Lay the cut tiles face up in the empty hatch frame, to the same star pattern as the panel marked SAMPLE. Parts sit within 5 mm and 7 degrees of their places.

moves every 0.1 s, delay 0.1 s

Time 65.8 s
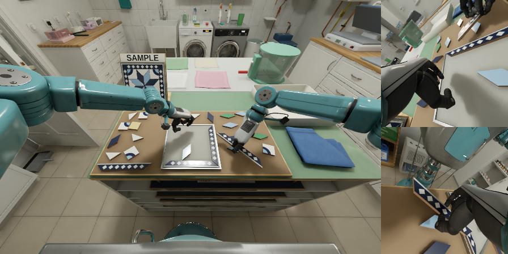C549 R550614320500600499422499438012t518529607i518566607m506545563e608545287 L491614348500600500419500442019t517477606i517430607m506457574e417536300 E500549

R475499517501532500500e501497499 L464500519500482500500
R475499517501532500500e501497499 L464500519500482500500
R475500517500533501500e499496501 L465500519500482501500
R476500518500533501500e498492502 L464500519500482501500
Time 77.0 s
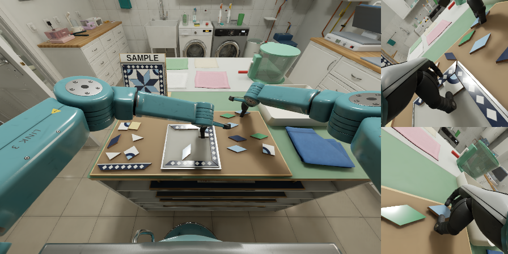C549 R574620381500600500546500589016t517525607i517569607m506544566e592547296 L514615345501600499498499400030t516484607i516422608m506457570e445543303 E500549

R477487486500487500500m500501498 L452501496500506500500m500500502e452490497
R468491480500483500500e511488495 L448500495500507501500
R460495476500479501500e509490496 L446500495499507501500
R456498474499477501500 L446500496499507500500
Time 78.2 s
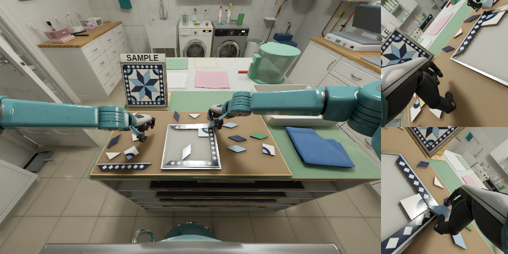C549 R528614353499600500463500593017t517525607i517569607m506545563e596540295 L451615339500600500470500405030t516484607i516422608m506457574e387535281 E500549

R460503476500478500500e483499508 L469509498500504500500e484507480
R466505479500481501500 L479507498e490505487
R474506484499486501500 L488505499500501501500
R483506490499491500500 L495502500
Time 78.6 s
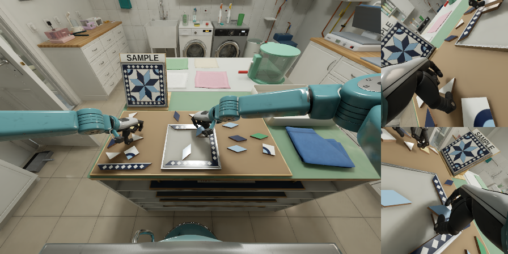C549 R511616343499600499436500577017t517525607i517569607m506545563e589539298 L437619338500600500464500407030t516484607i516422608m506457574e380537273 E500549

R491505494500495500500 L498501500
R496502498
R498500499500499501500
hold
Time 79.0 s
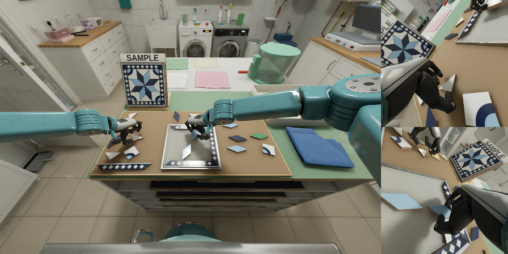C549 R506618340499600499429500571017t517525607i517569607m506545563e586540299 L435620338500600500464500407030t516484607i516422608m506457574e379537272 E500549

hold
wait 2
Lt501497499i501504500
L500502500t500498500i500502499
L500504499t500500499i500500499
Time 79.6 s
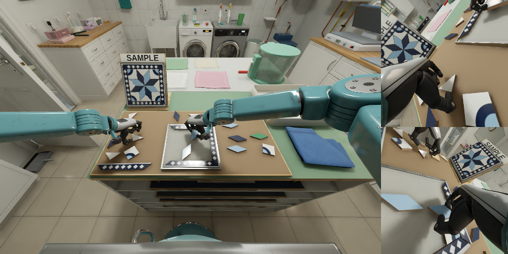C549 R506617340498600498429500570017t517525607i517569607m506545563e586540299 L435620338500600500464500407029t516484607i516422608m506457574e379537272 E500549

L500505499t500498500i500501500
L500505500t501495499i501505499m500500499
L500505500t500497500i500503501m500500501
L500505500t500496499i500503499m500500499
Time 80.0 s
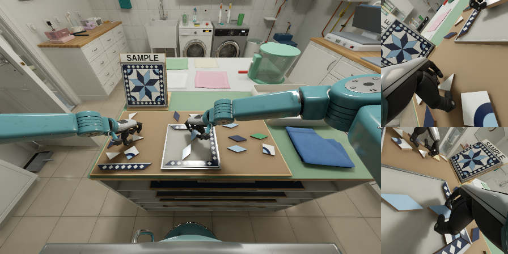C549 R506617340498600498429500570017t517525607i517569607m506545563e586540299 L435621338500600500464500407025t516481607i516425607m506457574e379538272 E500549

L500504500t500501500i500499501m500500501
L500503500
L500502500
hold
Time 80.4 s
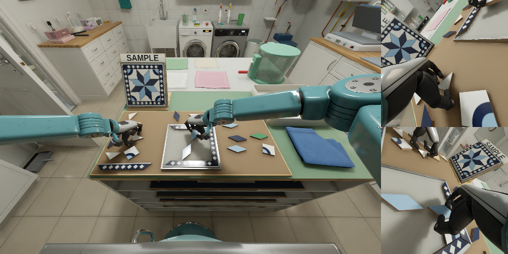C549 R506617340498600498429500570017t517525607i517569607m506545563e586540299 L435623338500600500464500407023t516479606i517427608m506457574e380539273 E500549

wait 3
Lt500496500i500505500
Lt501491500i501510500
Lt501489500i501511500
Lt501491500i501505500
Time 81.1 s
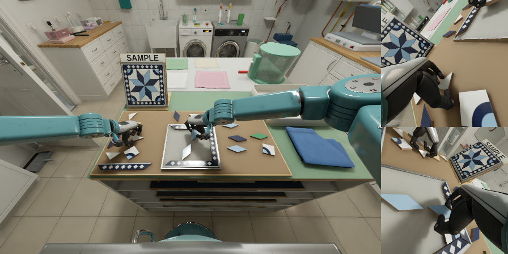C549 R506617340498600498429500570017t517525607i517569607m506545563e586540299 L435623338500600500464500407019t517477606i517431608m506457575e380539273 E500549

Lt500500499i501503498m500500499
Lt500496497i501507496m500500497
Lt501492495i502511494
Lm500500497
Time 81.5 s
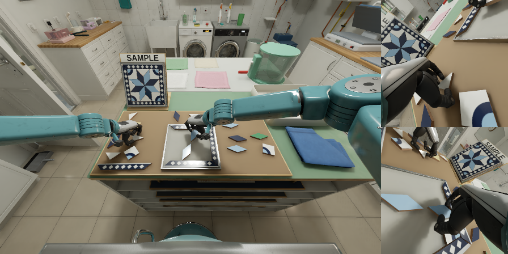C549 R506617340498600498429500570017t517525607i517569607m506545563e586540299 L435623338500600500464500407017t517476607i517433608m506457574e380539273 E500549

R502498500 Lt501489496i502512495m500500497
R505493500 L500499500t500489496m500500497
R510490500 L500497500m500500497
R516492500 L500491500m500500497
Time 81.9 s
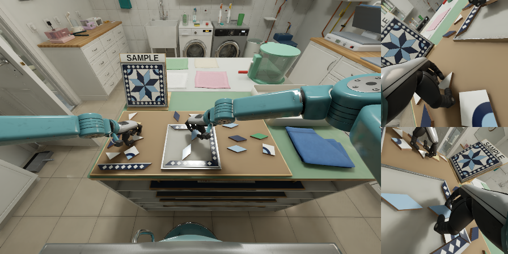C549 R507616340498600498429500570017t517525607i517569607m506545563e587540299 L435623338500600500464500407017t518476607i517433608m506457570e380539273 E500549

R524497500500500499500t500511495i501490497 L502487500499501499500
R529500500 L507484499499503499500m500500497
R532500500 L516485498500507500500
R533500500e522494488 L528487497500512500500m500500497
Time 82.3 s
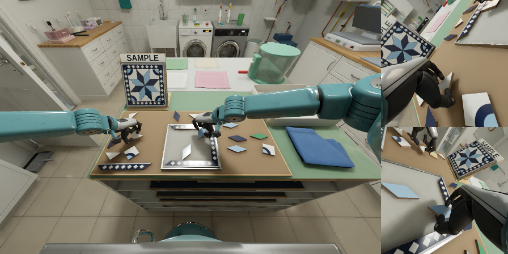C549 R516614340499600499429500570017t517526606i517570608m506545563e594537296 L437618338501600499462500408017t518476607i517433608m506457566e379537272 E500549

R534500500500501499500e522493487 L540491496500516500500e513498516
R534500500e520494487 L549495496500520500500
R533500499e521495485 L554498495499522499500m500499499
R533500500e520496485 L555499495499523499500
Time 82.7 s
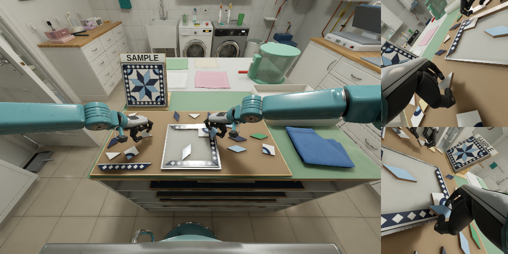C549 R530614340499600499430500571017t517526606i517570609m506545563e604535290 L452614336500600500443500418017t518476607i517433608m506457564e384535278 E500549

R533500500e520497484 L555499494500523499500
R533501500501500499500e517497485 L555500494500523499500
R532500500 L555499494500523499500
R530499500 L555499494500523499500
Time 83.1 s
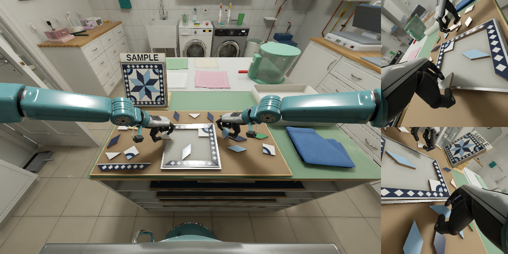C549 R543614340500600499430500571017t517526606i517570609m506545563e612534284 L475614334501600498419500441017t518476607i517433608m506456563e398532290 E500549

R526500500e514505486 L555500494500523499500
R519500500e512508488 L555500495500523500500
R513500500 L553501495500522500500
R507500500 L549503495500520499500
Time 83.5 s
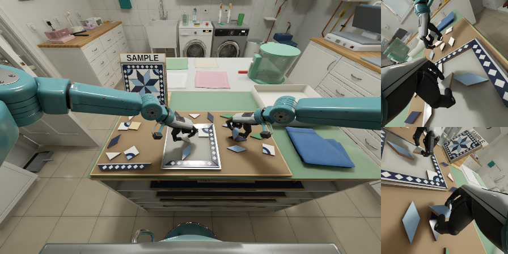C549 R554614340500600500430500571017t517526606i517570609m506545563e618535278 L498614332501600498404500471017t518476607i517433608m506456563e415536299 E500549

R503499500i502488495 L542504495500518499500
R501500500 L531506496500514499500
L521506497500509500500
L512504499500504500500
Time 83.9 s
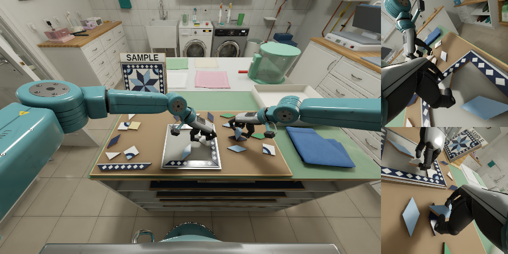C549 R556614340500600500430500571017t517526606i517570609m506545563e619535277 L515615329501600497400500496017t518476607i517433608m506456563e430546302 E500549

L506502500500502500500
hold
L500500500
hold
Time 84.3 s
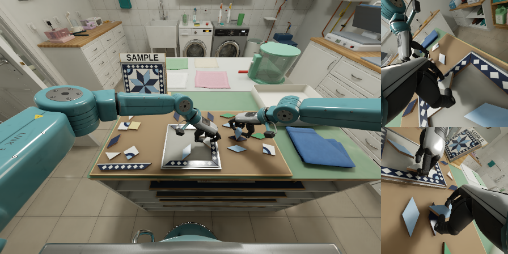C549 R556614340500600500430500571017t517526606i517570609m506545563e619535277 L519617329500600497400500501017t518476607i517433608m506456563e434548303 E500549

hold
Lt498489495m500499500
hold
hold
L500501500
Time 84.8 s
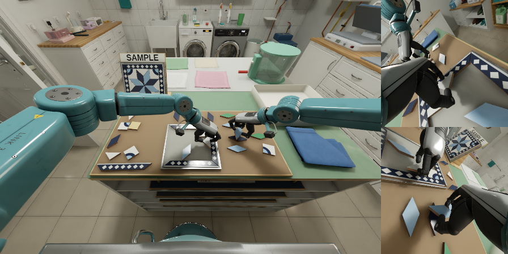C549 R556614340500600500430500571017t517526606i517570609m506545563e619535277 L519617329500600497400500501018t516476607i517432608m506455563e434548303 E500549

L499502502501502500500
L499503502501503501500
L500504501
L500504500e503499500
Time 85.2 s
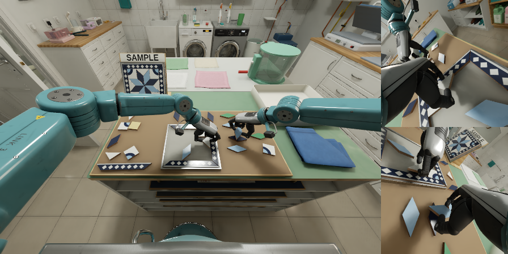C549 R556614340500600500430500571017t517526606i517570609m506545563e619535277 L518617330499600498400500503018t516476607i517432608m506455563e434548303 E500549

L500504500
L500504500
L502505500
L502504500
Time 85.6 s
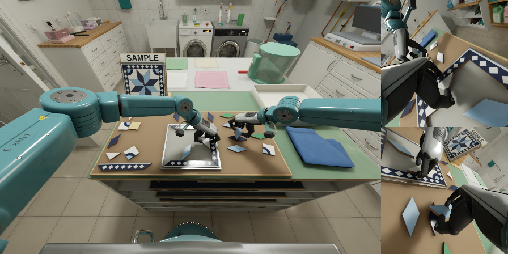C549 R556614340500600500430500571017t517526606i517570609m506545563e619535277 L518620330499600498400499503018t516476607i517432608m506455563e435549303 E500549

hold
hold
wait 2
Rt499510496i502488494
hold
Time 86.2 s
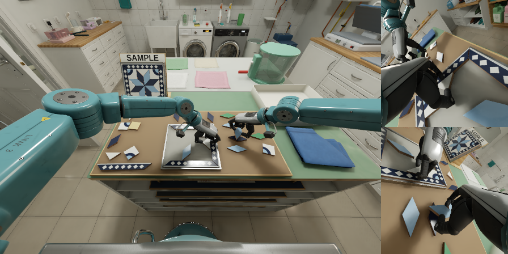C549 R556614340500600500430500571017t517526606i517570609m506545563e619535277 L519620330499600498400499503018t516476607i517432608m506455563e436550303 E500549

hold
Lt500493497i501508497
Lt500499500i500501500
Lt500501500i500499500
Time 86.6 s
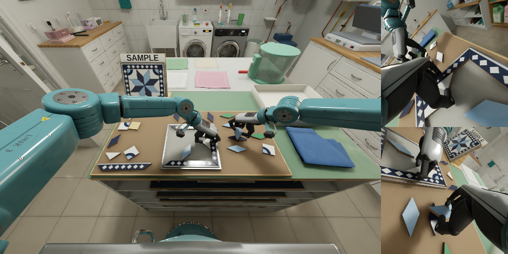C549 R556614340500600500430500571017t516525606i517570608m506545563e619535277 L519620330499600498400499503018t516476607i517432608m506455563e436550303 E500549

Lt500502500i500498500
Lt500503500i500497500
Lt499505500i499494500m500501504
Lt500503499i499495499m500500506
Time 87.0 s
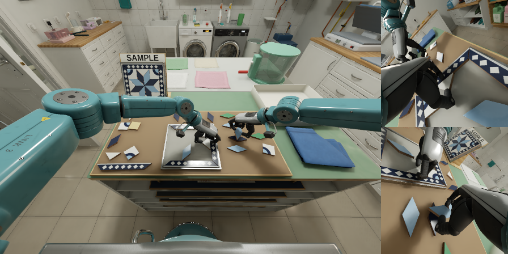C549 R556614340500600500430500571017t516525606i517570608m506545563e619535277 L519620330499600498400499503020t516478607i517431608m506455563e436550303 E500549

Lm500500506
Lm500500506
Lm500501505
Rt502510497i502489495 L500498500m500501504
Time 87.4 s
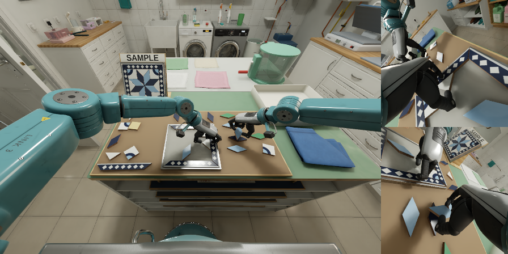C549 R556614340500600500430500571017t516525606i517570608m506545563e619535277 L519620330499600498400499503025t516481606i516426608m506455570e436550303 E500549

L500491500
L500485501500499500500
L499485502500496499500m500500501
L496490505500491499500
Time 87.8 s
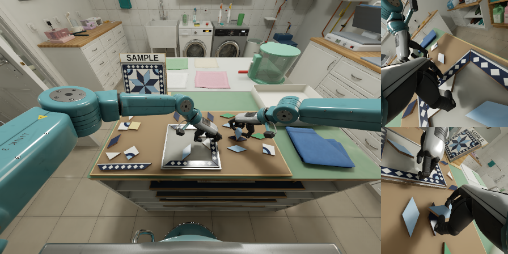C549 R556614340500600500430500571017t517525607i517569608m506545563e619535277 L519617330499600498400499503025t516481606i516426608m506456574e435548303 E500549

L493495509500484498500
L492498512501478498500e490479500
L491500514501474498500e495471500
L490500514501472498500e498472500
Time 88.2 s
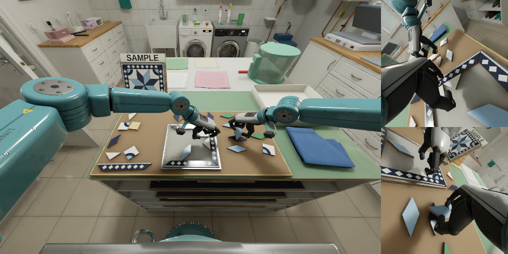C549 R556614340500600500430500571017t517525607i517569608m506545563e619535277 L517614333502600498402502482025t516481606i516426608m506456574e431542303 E500549

L490501513501472497500e494487499
L490501513501472497500e488506498
L490500515502471497500
L490499516503469498500
